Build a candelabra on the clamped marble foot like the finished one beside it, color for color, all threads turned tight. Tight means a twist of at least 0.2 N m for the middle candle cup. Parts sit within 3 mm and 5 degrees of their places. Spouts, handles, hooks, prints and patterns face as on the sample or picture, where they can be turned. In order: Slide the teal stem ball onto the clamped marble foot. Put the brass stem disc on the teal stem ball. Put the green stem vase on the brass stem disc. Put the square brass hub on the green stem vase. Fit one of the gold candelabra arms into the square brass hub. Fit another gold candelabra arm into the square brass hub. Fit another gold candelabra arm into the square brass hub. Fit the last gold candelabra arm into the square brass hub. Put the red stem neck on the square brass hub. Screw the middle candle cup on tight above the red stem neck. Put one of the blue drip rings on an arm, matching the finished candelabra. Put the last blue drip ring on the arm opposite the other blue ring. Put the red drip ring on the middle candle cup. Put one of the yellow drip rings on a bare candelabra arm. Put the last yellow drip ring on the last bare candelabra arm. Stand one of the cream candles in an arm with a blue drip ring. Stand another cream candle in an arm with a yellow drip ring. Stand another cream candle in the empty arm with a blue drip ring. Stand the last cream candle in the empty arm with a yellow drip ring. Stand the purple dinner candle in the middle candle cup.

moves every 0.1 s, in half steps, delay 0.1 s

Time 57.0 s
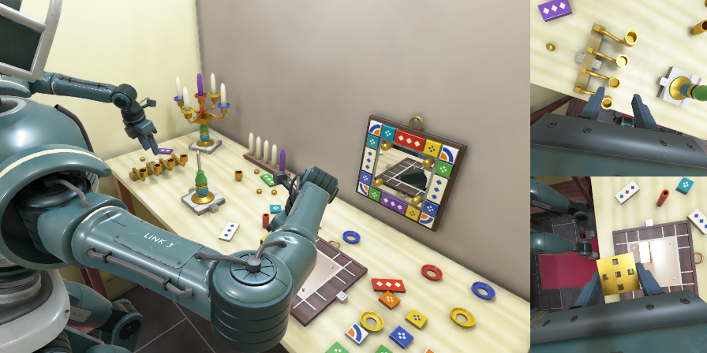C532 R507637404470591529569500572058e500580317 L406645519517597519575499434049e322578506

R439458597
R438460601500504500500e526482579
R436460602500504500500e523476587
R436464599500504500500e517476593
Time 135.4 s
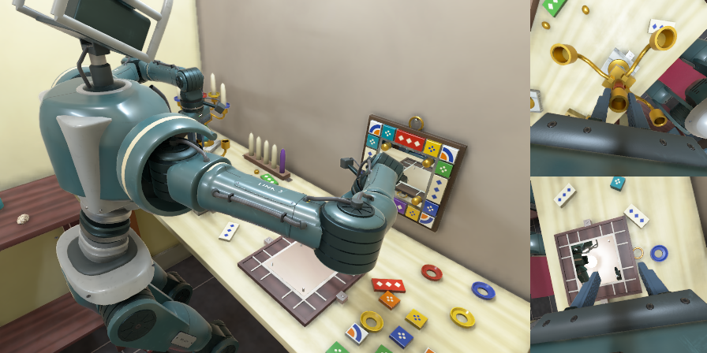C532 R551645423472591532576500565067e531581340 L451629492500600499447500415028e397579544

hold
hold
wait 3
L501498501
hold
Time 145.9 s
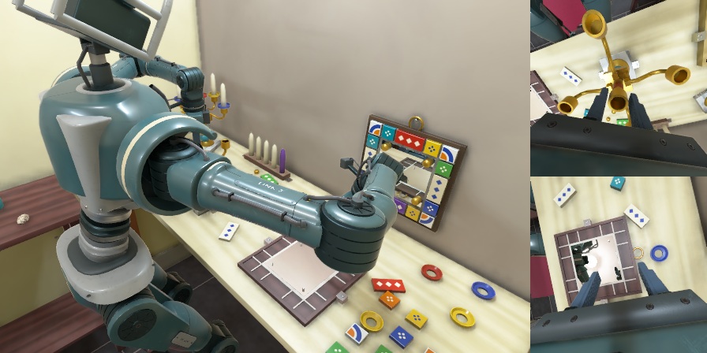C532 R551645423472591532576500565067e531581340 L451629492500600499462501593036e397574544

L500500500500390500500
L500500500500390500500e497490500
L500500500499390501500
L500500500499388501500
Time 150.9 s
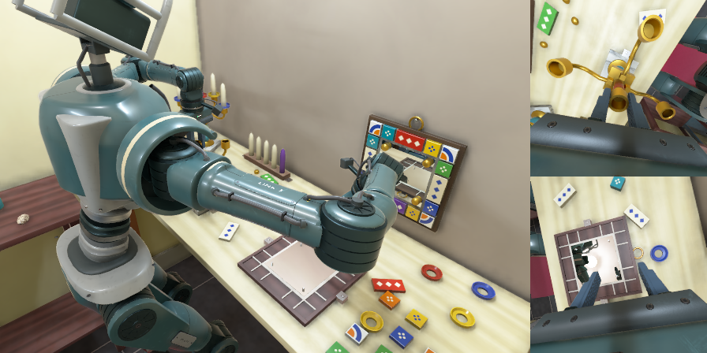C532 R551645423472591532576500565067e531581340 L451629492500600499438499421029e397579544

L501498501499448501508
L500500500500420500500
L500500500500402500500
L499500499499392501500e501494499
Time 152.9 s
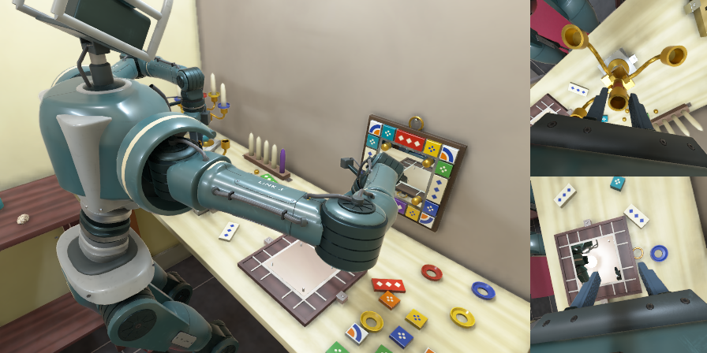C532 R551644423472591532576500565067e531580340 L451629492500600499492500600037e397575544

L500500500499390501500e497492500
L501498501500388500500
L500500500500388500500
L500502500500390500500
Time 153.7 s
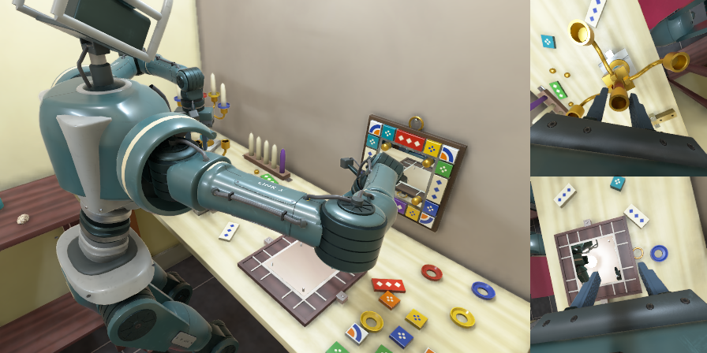C532 R551645423472591532576500565067e531581340 L451629492500600499401500484037e397572544

L501500499500436500500
L501500499500466500500
L500500500
hold
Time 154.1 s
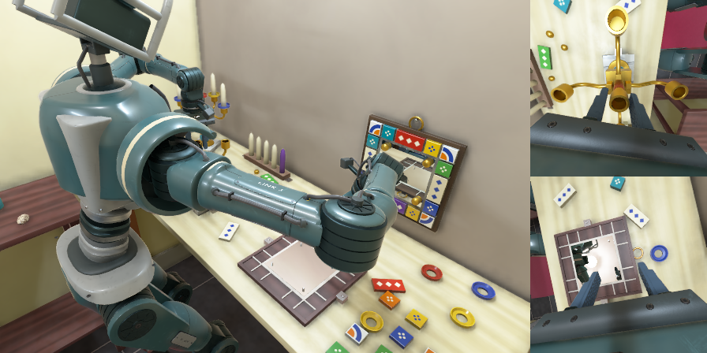C532 R551645423472591532576500565067e531581340 L451629492500600499410499456037e397572544

L500500500500500500500
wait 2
L500500500500524500480
L500500500500550500500
L500500500500578500500
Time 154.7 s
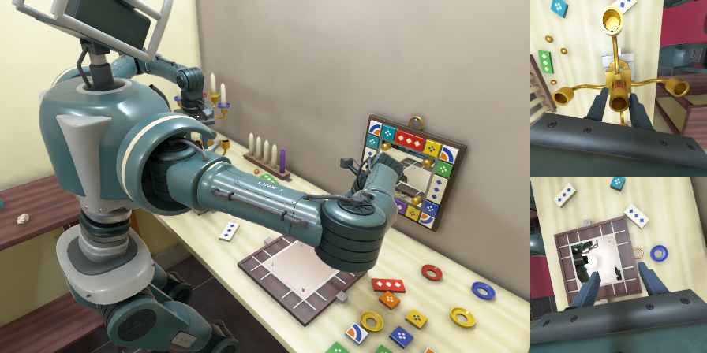C532 R551645423472591532576500565067e531581340 L451629492499600499404499472030e397572544

L501500501499600499500e497502500
L501500501499608499500
L501500501499610499500
L501500501499612499500
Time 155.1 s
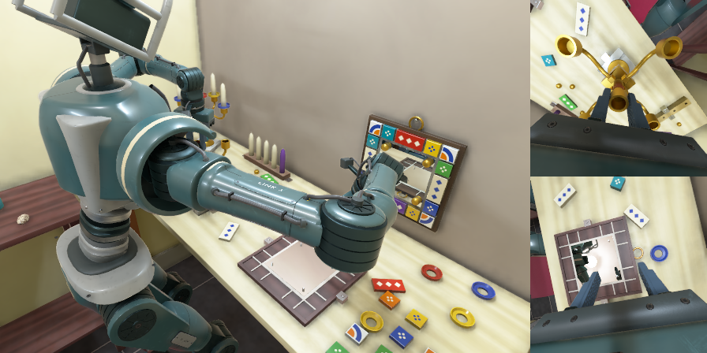C532 R551645423472591532576500565067e531580340 L451629492499600499412500548029e397573544

L501500501499610499500e496502501
L501500501499610499500
L501500501499612499500
L501500501499610499500
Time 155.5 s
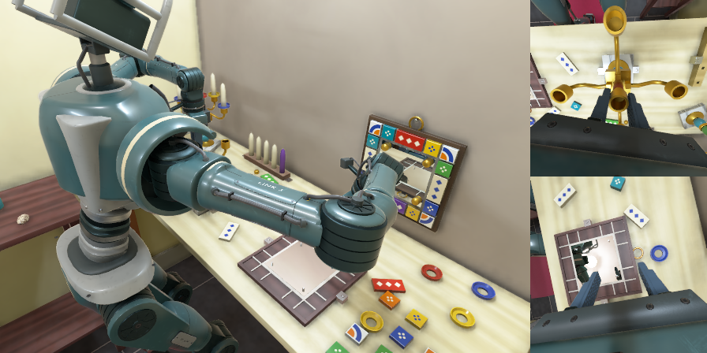C532 R551645423472591532576500565067e531580340 L451629492499600499477500597029e397574544

L501500501499610499500
L501500501499612499500e497502500
L501500501499612499500
L501500501499612499500
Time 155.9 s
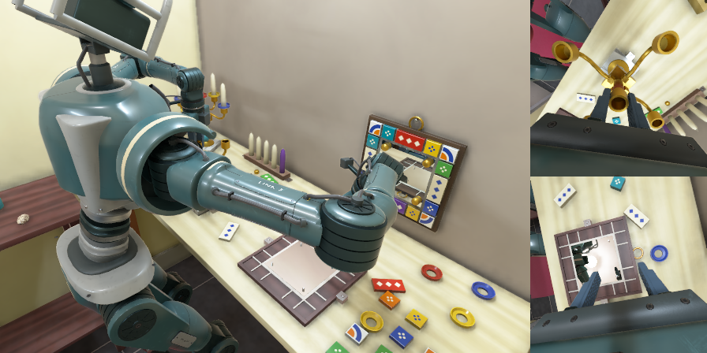C532 R551645423472591532576500565067e531580340 L451629492499600500555501584029e397575544

L500500500500478500500
hold
hold
hold
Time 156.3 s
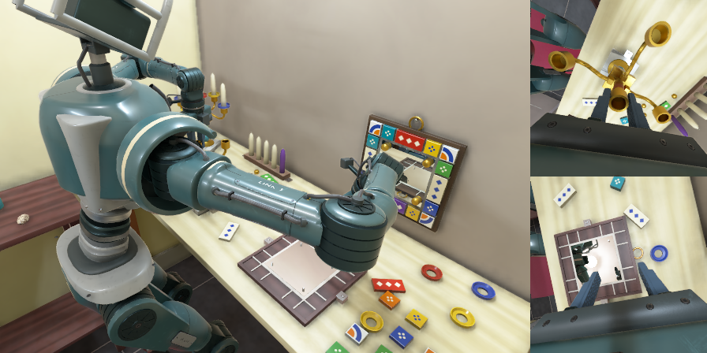C532 R551645423472591532576500565067e531580340 L451629492499600500550501587028e398576544

hold
E500503
E500521
E500548
E500571
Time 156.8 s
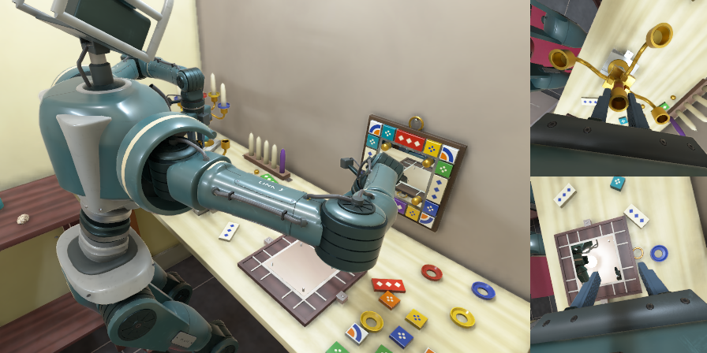C532 R551645423472591532576500565067e531580340 L451629492499600500549501587028e398576544

E500574
E500555
hold
hold
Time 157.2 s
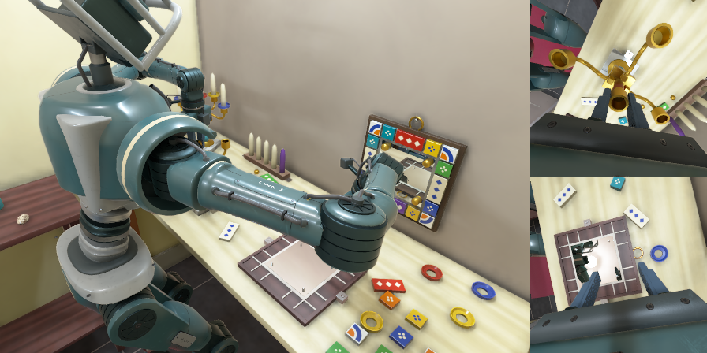C532 R551645423472591532576500565067e531580340 L451629492499600500549501587028e398576544

hold
hold
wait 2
L499500501500496500511
hold
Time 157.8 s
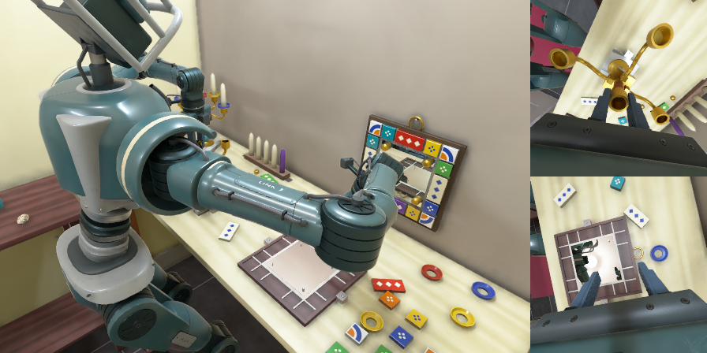C532 R551645423472591532576500565067e531580340 L451629492499600500548501588028e398576544

hold
hold
hold
R510502499500502500500 L501490499
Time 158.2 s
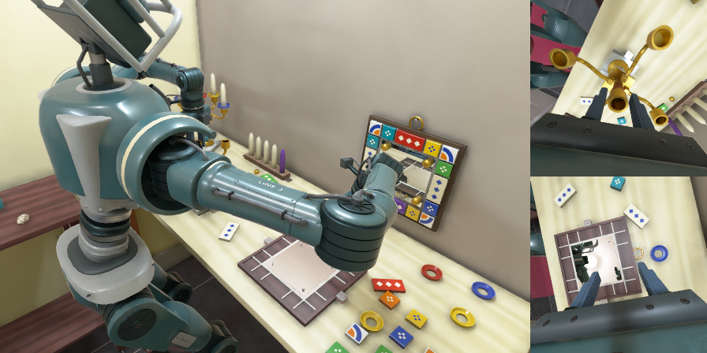C532 R551645423472591532576500565067e531580340 L451629492499600500547501588039e397576544

R524504497500506500500 L500474500
R550506495499520499500 L501454501
R575510495500540497500 L503436503500502500500e500458494
R596510497502560496500 L517422512504510502500e513454493
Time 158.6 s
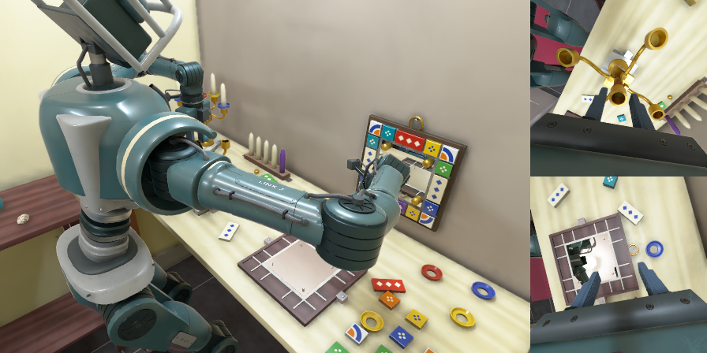C532 R559646422476591534583500556067e532581341 L451622492499600500547501588039e397570544

R608510495500572494500 L530416524510520502500e524456491
R613508492504578493500 L544418544514532503500e527454488
R618508488506580492500 L553418563515542505500e520436481
R615506482510580490500 L554424575515544508500e508422476
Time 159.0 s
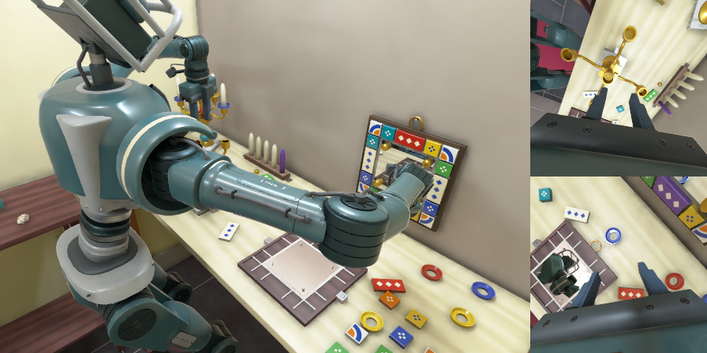C532 R582648420501590543600496505067e533581343 L459604499498600508563495578039e402559541

R614504478512582489500 L551428587514544509500e502424473
R614504473513582488500 L544434596512546510500e498432472
R611506470515582486500 L536440600510548510500e499448476
R606508464516582485500 L528446600507548510500e501462480
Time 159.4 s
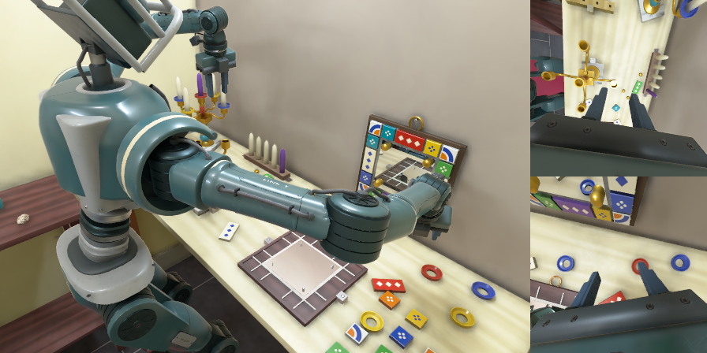C532 R607649415533586540584492447067e535582346 L469589519496598517585495552039e402545535

R600510458519582482500 L519454600505546511500e505476487
R592518455519580482500 L518468593503534509500e511494495
R585524450518578481500 L524484581501520504500e520504498
R575532454516568482500 L525496562
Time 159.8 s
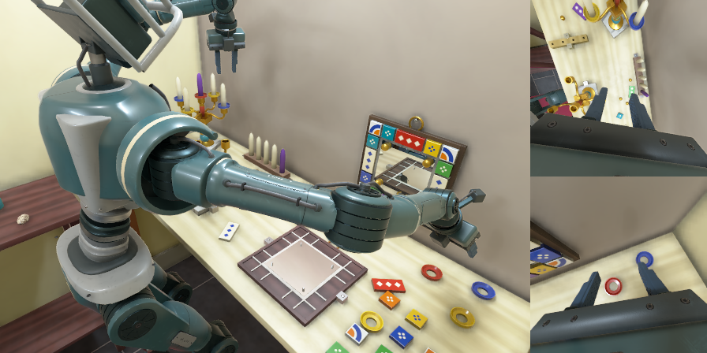C532 R628652406562576521538495408067e538584354 L474579539494598521597500525039e405542533

R565542458513554485500 L519500540
R555552468507536490500 L509502522
R543562479503518494500
R526556490 L501502501
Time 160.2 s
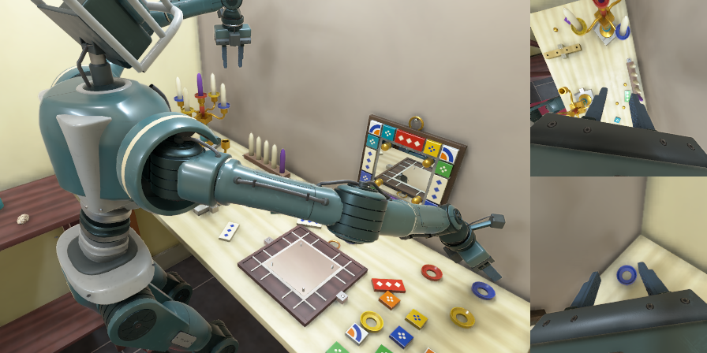C532 R641662398572569503504501400067e540594368 L478579547494598521597500524039e407543533

R513544496
R504528499
R500516500
R500506500
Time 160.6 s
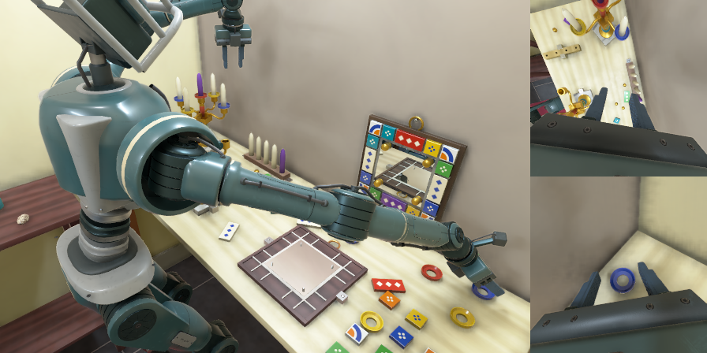C532 R644670397573568502502501400067e540600373 L478579547494598521597500524039e408543533

hold
hold
hold
R500516500
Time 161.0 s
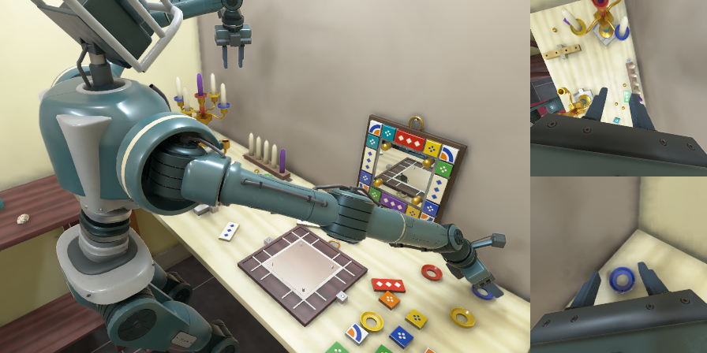C532 R644671397573568502503501400067e540600374 L478579547494598522597500524039e407543533

R500530500
R500532500
R500526500
R500516500
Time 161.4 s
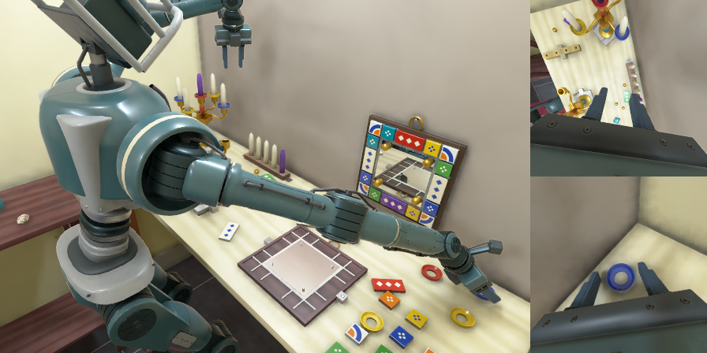C532 R644677397573568502503501400067e538606379 L478579547494598521597500524039e407543533

hold
hold
R500500500500502500481
hold
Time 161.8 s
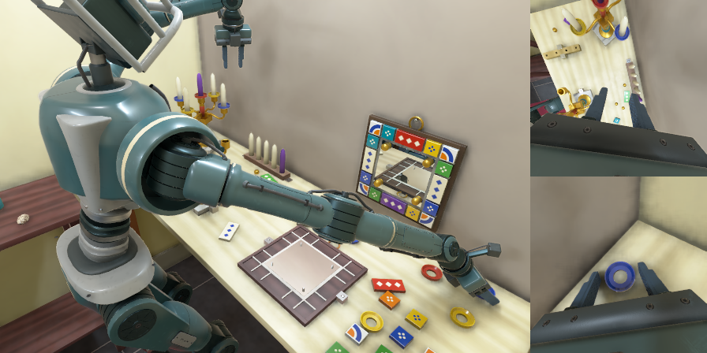C532 R644678397573568502502501400066e538607380 L478579547494598521597500524039e407543533

R499500501500500500500
hold
hold
hold
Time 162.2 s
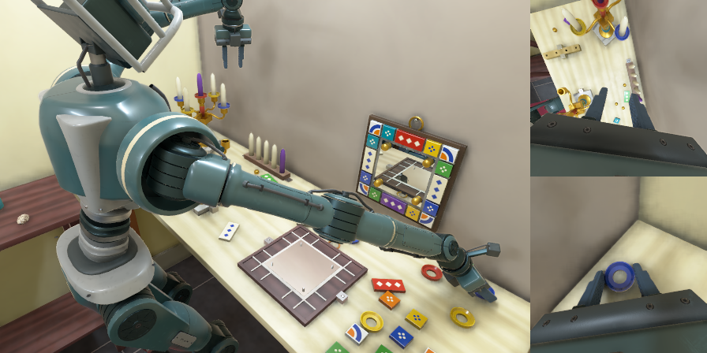C532 R644678397573568502502501400051e538606380 L478579547494598521597500524039e407543533

R500484500
R499468501
R490448504500498500500
R478436509500496500500
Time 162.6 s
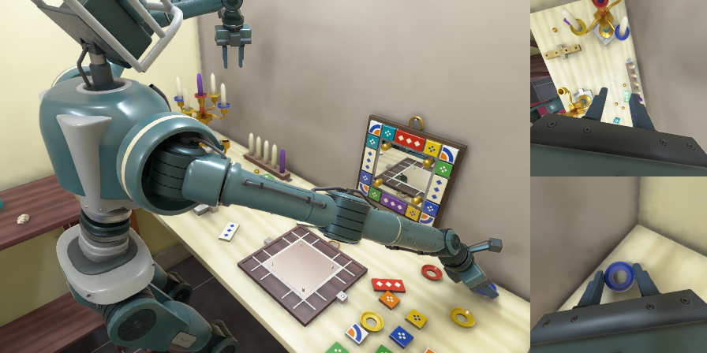C532 R643671397573568502503501400051e540599373 L478579547494598521597500524039e407543533

R461428517500492500500
R443428526500486500500e493434419
R427426536500478500500e483446415
R414432545501468501500e473456416
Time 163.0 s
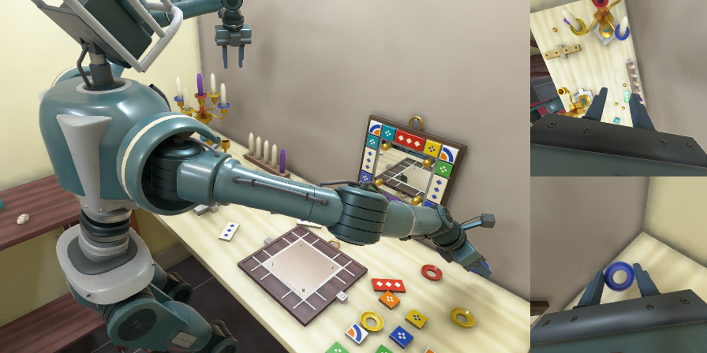C532 R632655402573568509512500401051e538586355 L478579547494598521597500524039e408543533

R404436552501458501500e467468418
R398442555500448500500
R393450556499442501500
R391454559500442503500
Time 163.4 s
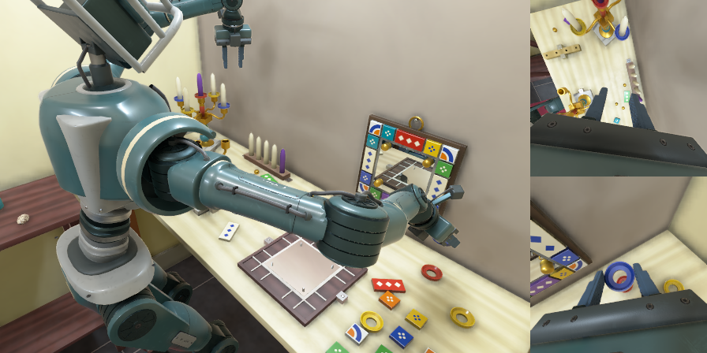C532 R610643413565568534547500411051e530581338 L478579547494598521597500524039e408543533

R388456559501442501500
R385458559500440500500
R384462557500438500500
R382464558501438501500
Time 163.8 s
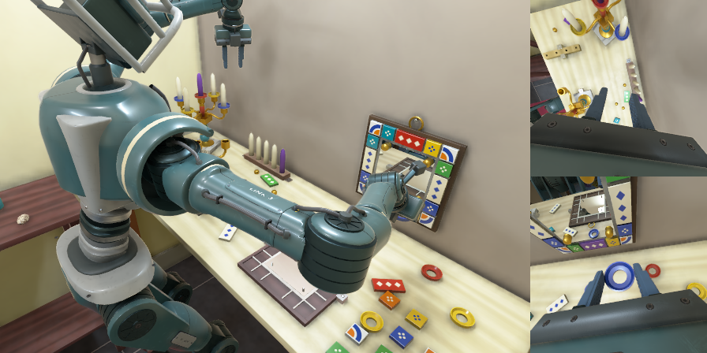C532 R585633425545568558579500439051e524580330 L478579547494598521597500524039e408543533

R381466557501440501500
R378468557500440500500
R379470556500440500500
R378472554501440501500
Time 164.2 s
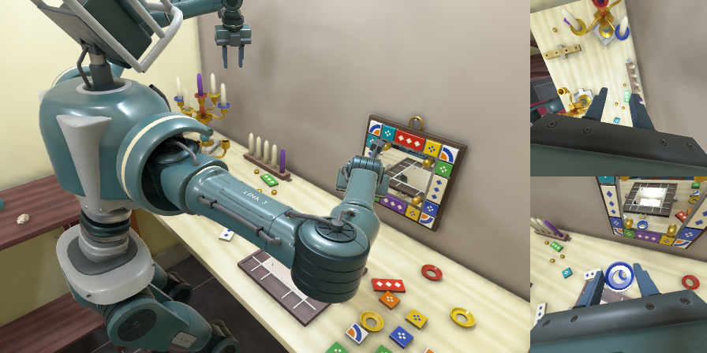C532 R559626437516568571598500478051e523580328 L478579547494598521597500524039e408543533

R377474553501438501500e520488525
R377476553500440500500e529484533 Le500496500
R378478551500442500500e533484543
R378478548500442500500e536482554
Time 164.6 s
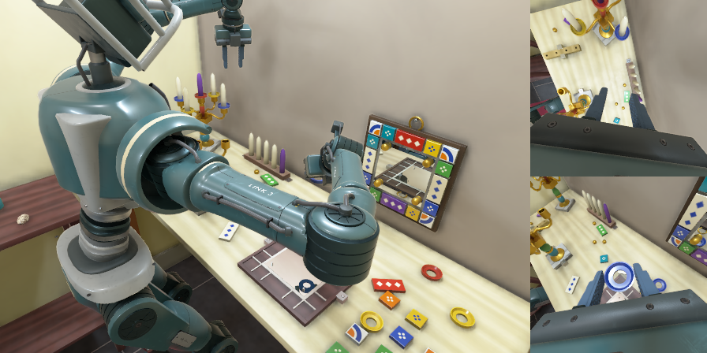C532 R533621448484568571598500522051e528577335 L478579547494598521597500524039e407543533

R378480546500442503500
R378482546501442501500
R380484544500444500500
R380486544500450500500
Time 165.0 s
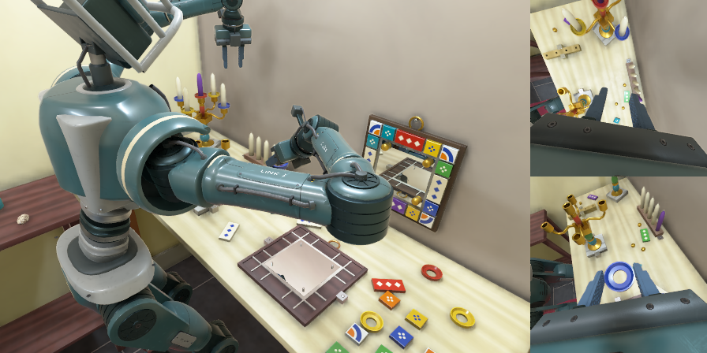C532 R506617458455568558579500561051e537573351 L478579547494597522597500524039e407543533

R381490546501460501500
R382494547501474501500e521474604
R387498549500484500500
R401506544
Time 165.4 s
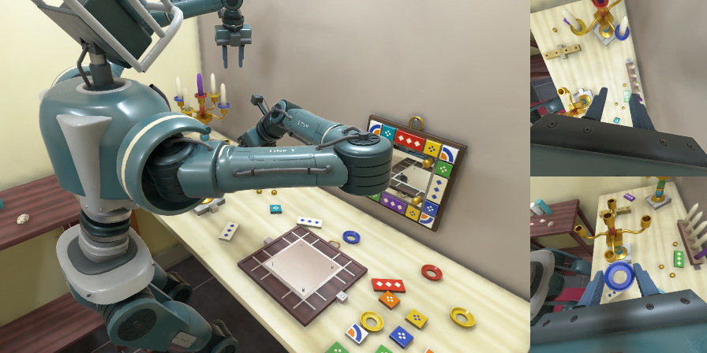C532 R480616468443568546563500578051e542568375 L478579547494597522597500524039e407543533

R418516536
R450522522 L500500500
R478524509501500501500
R494520503
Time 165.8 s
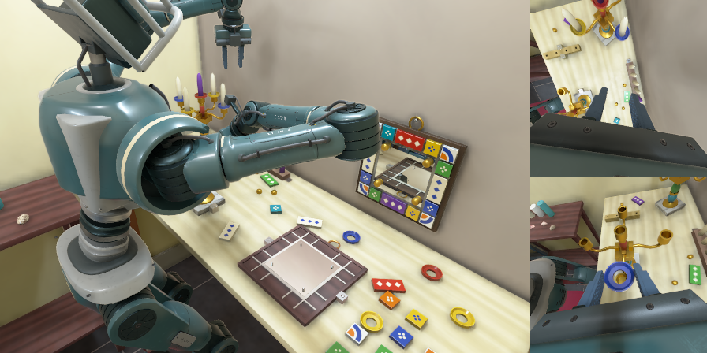C532 R468620473443568545562500578051e541566388 L478579547494598522597500524039e407543533

R501512501
R501504501
hold
hold
R499514501
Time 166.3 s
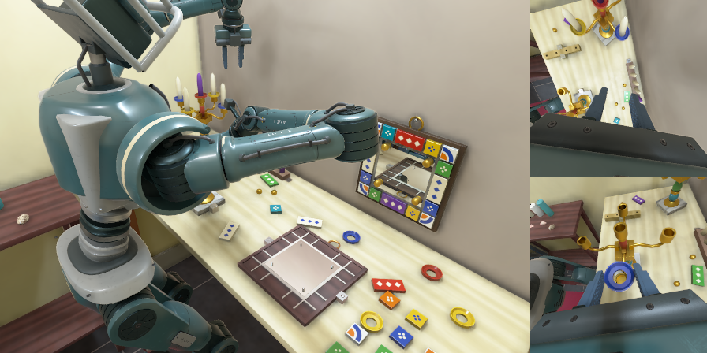C532 R468622474442568546562500578051e541567389 L478579547494598521597500524039e407543533

R499526501499500499500
R499526501
R501518501
R501510501
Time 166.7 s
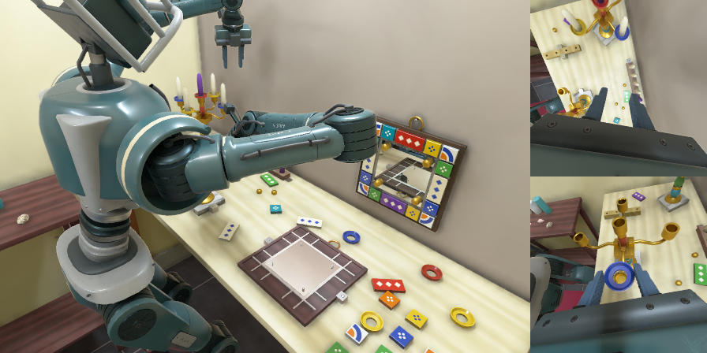C532 R467626474443569545562501578051e541568390 L478579547494598521597500524039e407543533

hold
R500502500
hold
R500502500500500500510
hold
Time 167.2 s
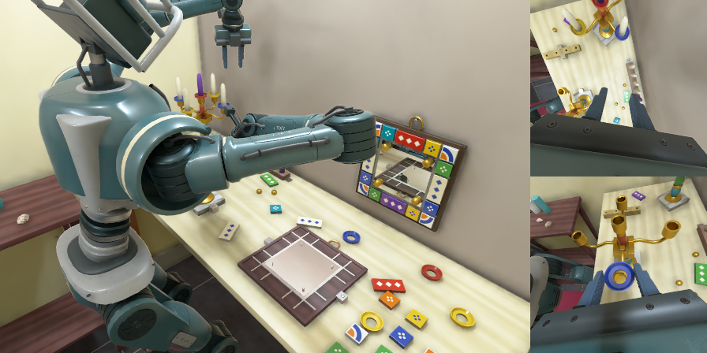C532 R467627474443568545562500578051e541569390 L478579547494598521597500524039e407543533

hold
hold
R501498499
R507488493
R517478489
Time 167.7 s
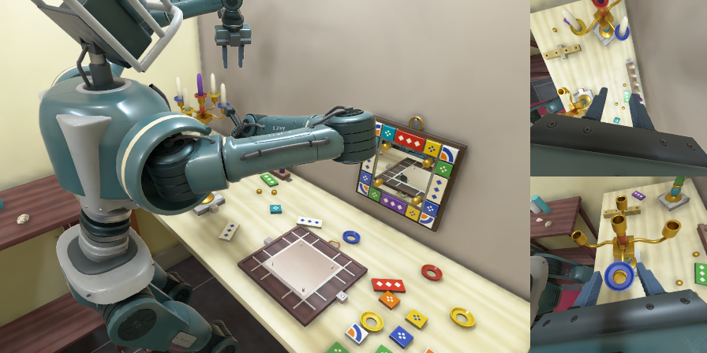C532 R468627474443568545562501578061e542569389 L478579547494598521597500524039e407543533

R539478483500502500500
R563484477499506499500e502502435
R591500472497518497500
R610512471495530494500
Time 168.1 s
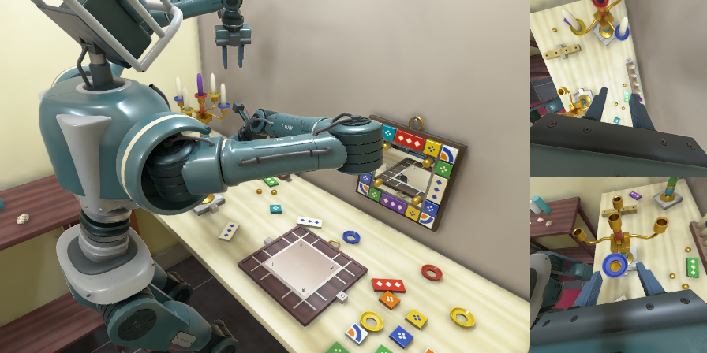C532 R478623470445569547565500576061e542569375 L478579547494598521597500524039e407543533

R621522471490542493500
R624528474489552491503
R623532473486556491500
R623536473485556492500e487492457
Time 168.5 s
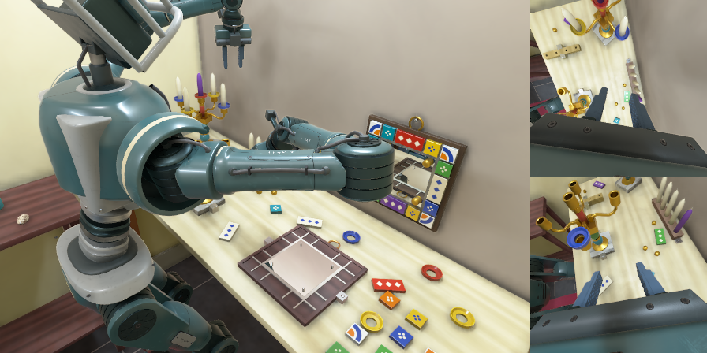C532 R505628463467575557587501550064e539570359 L478579547495598521597500524039e407543533

R621540474485558495500e490490471
R618542474485558495500
R617544470485556495500
R614548470484556498503
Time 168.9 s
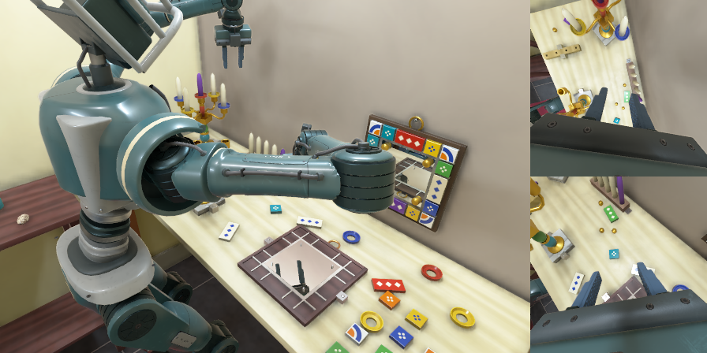C532 R531637457494583556600501509064e537569354 L478579547494598521597500524039e407543533

R613556471484558501500e507522510
R607560471483556502500
R600566472486550502500
R591574475490542504500
